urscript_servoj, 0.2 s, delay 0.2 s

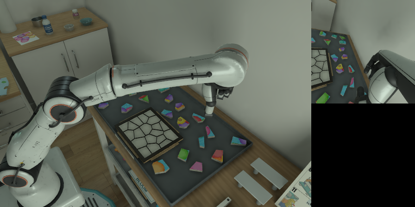R joints 32 34 51 3 104 -107, 681 -227 235, -1 0 -100, 73 68 -1, 30, tips 23 31 156, 23 103 158, 8 62 106, -14 57 94, -31 56 85. Torso joints 357. Base. Camera 194 -623 807, 41 61 -68, 82 -58 -3
servoj([0.5532, 0.5888, 0.8856, 0.0477, 1.8103, -1.8645])
rq_move(199)
set_thumb([0.023, 0.031, 0.156])
set_index([0.023, 0.103, 0.158])
set_middle([0.008, 0.062, 0.106])
set_ring([-0.014, 0.057, 0.094])
set_little([-0.031, 0.056, 0.085])
set_torso([0.357])
set_base([0.000, 0.000, 0.0000])

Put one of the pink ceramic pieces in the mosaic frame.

servoj([0.5511, 0.6194, 0.8401, 0.0492, 1.8273, -1.8758])
rq_move(198)
set_middle([0.009, 0.062, 0.106])
set_ring([-0.015, 0.057, 0.094])
set_little([-0.030, 0.055, 0.085])
set_base([0.000, 0.000, -0.0001])
